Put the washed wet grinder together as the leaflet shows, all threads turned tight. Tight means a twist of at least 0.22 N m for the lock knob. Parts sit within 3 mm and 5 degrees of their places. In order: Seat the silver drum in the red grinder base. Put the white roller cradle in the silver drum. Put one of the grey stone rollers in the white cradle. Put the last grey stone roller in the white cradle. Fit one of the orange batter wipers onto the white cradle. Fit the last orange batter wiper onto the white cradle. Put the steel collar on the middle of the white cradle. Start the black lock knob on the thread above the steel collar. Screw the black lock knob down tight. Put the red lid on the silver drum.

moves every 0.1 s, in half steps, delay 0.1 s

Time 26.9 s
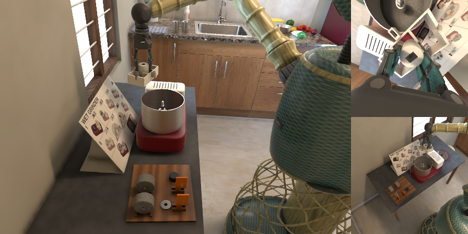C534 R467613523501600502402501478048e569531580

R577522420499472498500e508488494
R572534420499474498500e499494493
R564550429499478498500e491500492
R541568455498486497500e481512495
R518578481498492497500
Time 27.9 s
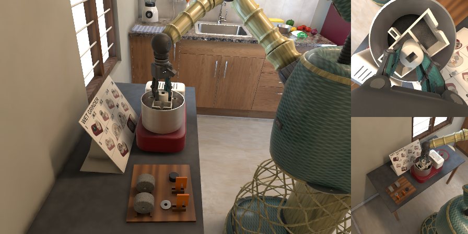C534 R489637499502600501413502450048e566533579

R502502499
hold
R500498497
hold
hold
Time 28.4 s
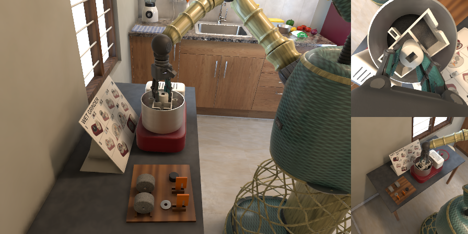C534 R489638499502600501413502451048e565533579

hold
R502502499501500502500
R500508497
R500510497501500502500
R499510498
R500508500
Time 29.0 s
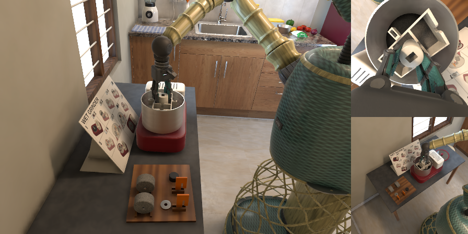C534 R489639499501600501413501451048e565533578

R502508499
R502510499
R502510499
R500508500
R500508500
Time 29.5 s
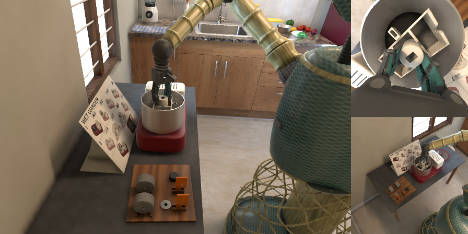C534 R489643499500600501413501451048e564534578

R500508500
R502510499
R502510499
R500510500
R499510498
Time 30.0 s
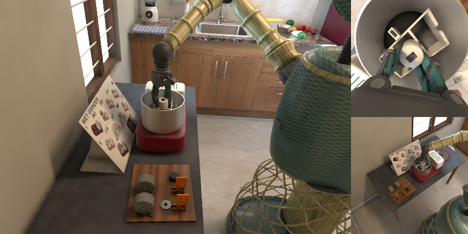C534 R489646499500600501413501451048e562535578

R499510498
R500508500
R502508499
R502508499
R502508499
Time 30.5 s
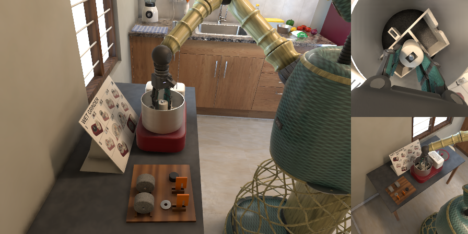C534 R489649499500600501413501451048e561536577

R500510500
R500510500
R500508500
R502508499
R502508499
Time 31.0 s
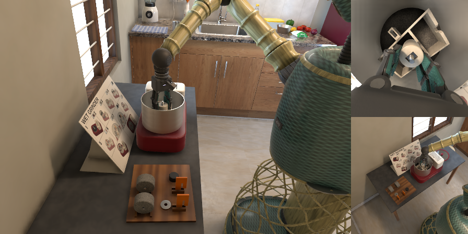C534 R489652499500600501413501451048e560537577

hold
hold
R499502498500500500513
hold
hold
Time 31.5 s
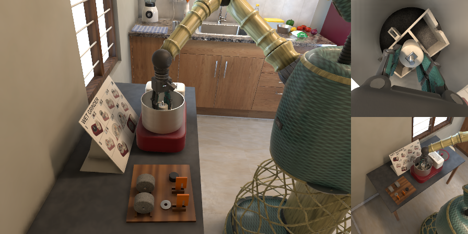C534 R489653499501600501413501451056e559538577

R502500499
R502492499e505492496
R500470500e513484500
R499446496e520478502
R499424483499502506500
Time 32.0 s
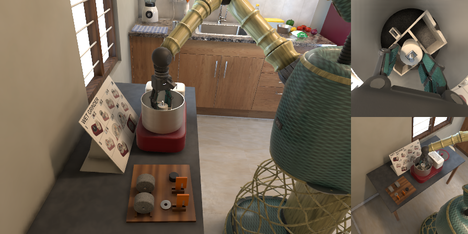C534 R489651499501600501413501451061e561536577

R497416464499506511505
R493428432495508527500
R486448401491510537509
R487470386486512537500e503444429
R488486380485512530507e490450416
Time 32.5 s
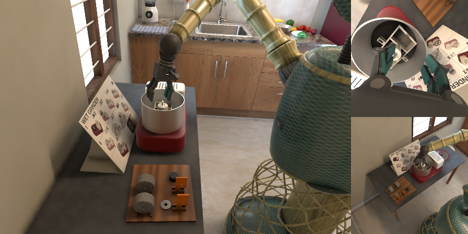C534 R486631482479598497412479457073e566525571

R489500379485514517500e473470410
R489508379485514504505e459488408
R488516380486514498500
R489522382488514497500
R490530383488516497500
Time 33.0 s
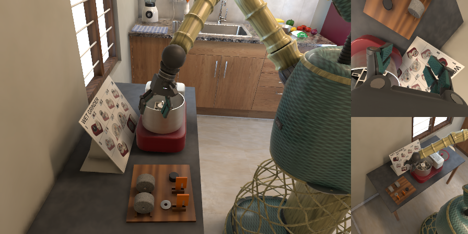C534 R482632449469594490410467473086e558517546

R490540386488514497500e457512399
R490554393488514497500
R491566401491514495503
R493582417499514483500
R494596434508512471500
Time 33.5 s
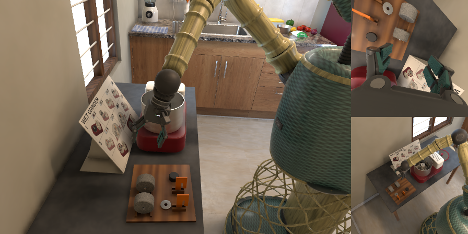C534 R479646421472595486405470489089e545522519

R494604454516510462500e424602432
R499596470519508462500
R504576482515506473500
R503556495507504487500
R501532502502502496500
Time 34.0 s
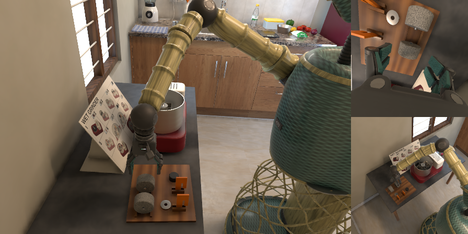C534 R479669411499600500400499495089e527547502

R501516502
R500508500
hold
hold
hold
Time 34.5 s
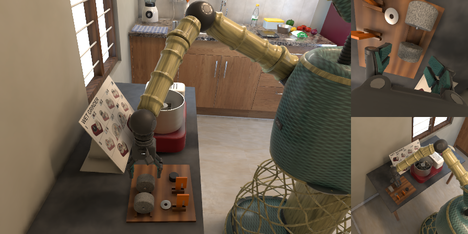C534 R479674411501600500400501496089e525551501

R500516500
R499532498
R499538498
R500534500
R503526500
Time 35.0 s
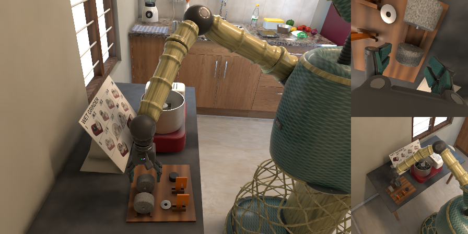C534 R479680411501600500400501496089e523554500

R502520499e499504488
R500510500e500500490
Re500498497
R501500502500500500460
R500500500500500500460
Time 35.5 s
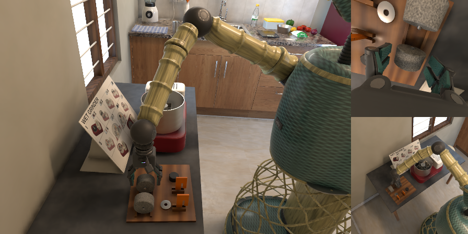C534 R479684411501600500400501496089e523555498

R500500500500500500460
R500498500500500500460
R500500500500500500490
R500500500500500500490
R500500500500500500490
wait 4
R500486500
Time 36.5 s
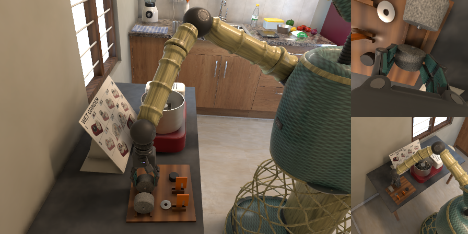C534 R479684411501600500400501496068e523556498

R501468502
R503446510
R504430522
R505418542500502500500
R508412559e532440564
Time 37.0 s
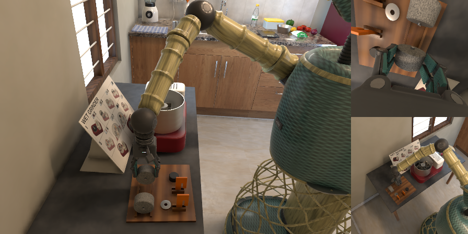C534 R479672415501600500400501496068e525550503

R510412568500502500500
R513416571
R512418574500502500500
R510418578
R512420580502502499500e548458574
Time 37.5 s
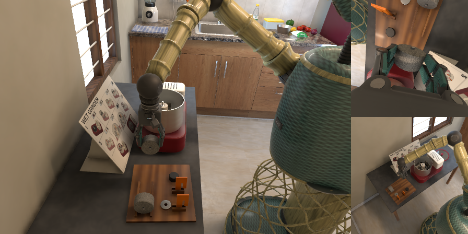C534 R482649434501600500400501498068e535535523

R512422577502504499500e550460570
R512422577e550466573
R512422580500502500500e551470575
R512424580500504500500e552476573
R512426580e554480572
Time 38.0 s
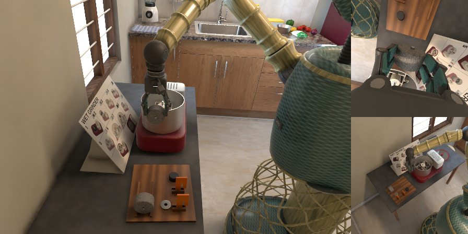C534 R486628456500600500400500500068e549525544

R513438589502502499500e555486574
R513460594e551496575
R512508587502502499500e535510567
R510554571e511524550
R505582542502502499500e491528527
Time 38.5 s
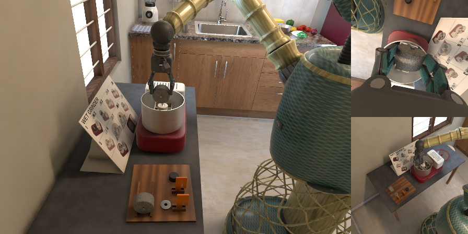C534 R490619477501600500400501502068e563523564

R502584519500502500500e479526509
R503568508e479520499
R501546502e483516498
R500528500e489510496
R502514499
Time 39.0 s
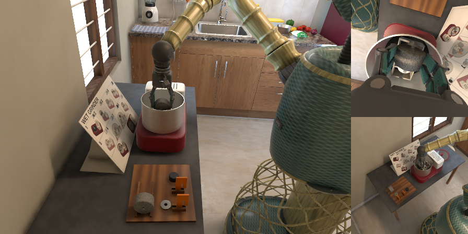C534 R490640484501600501400501503068e559530567

R502504499
R502500499
hold
hold
hold
R502506499
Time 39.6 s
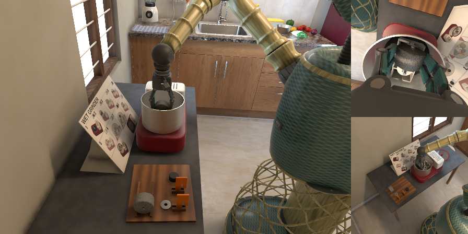C534 R490642484501600500400501503068e558530567

R502516499
R500524500
R500524500
R502526499
R502526499
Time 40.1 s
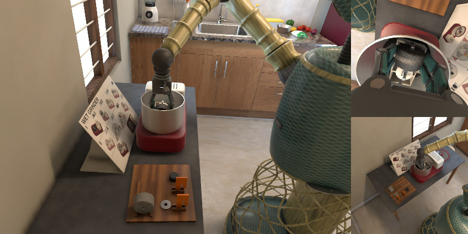C534 R490647484501600500400501503068e556532566

R500522500
R500514500
R500508500
R500506500
hold
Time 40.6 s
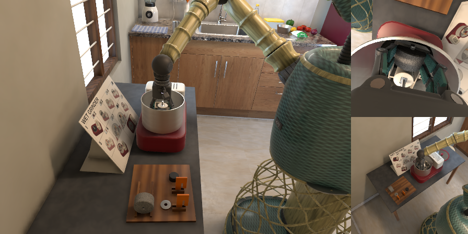C534 R490653484501600500400501503068e553535566

R500500497500500500510
hold
R502498499
hold
R500502500500500500486
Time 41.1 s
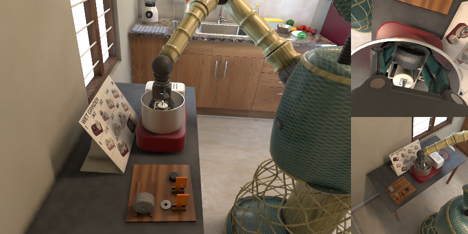C534 R490654484501600500400501503078e553535565

R500500500
hold
hold
hold
hold
R500500500500500500512
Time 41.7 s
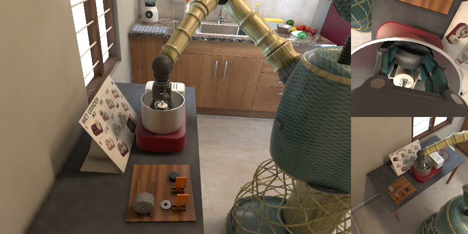C534 R490654484501600500400501503065e553535565

hold
hold
hold
R502486499
R502464499
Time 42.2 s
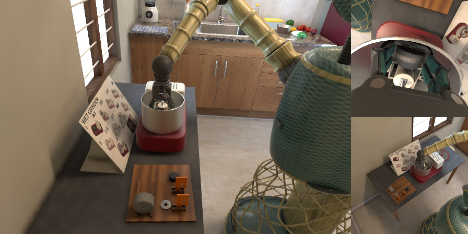C534 R490654484501600500400501503077e553535566

R501436494500500503500
R499410486499500506500e535462503
R496406462497500515503e537452489
R490420429492500532500e535444470
R488450403490498539504e522446447
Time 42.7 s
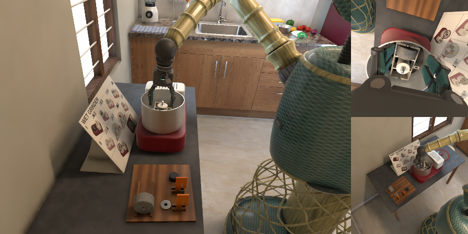C534 R489634478492600498400492503080e560527566

R490484386488498537500e502454425
R489514382488496527503e479470412
R489532382490496513500e457492406
R488542387491496502500e447510407
R489550389e444518406
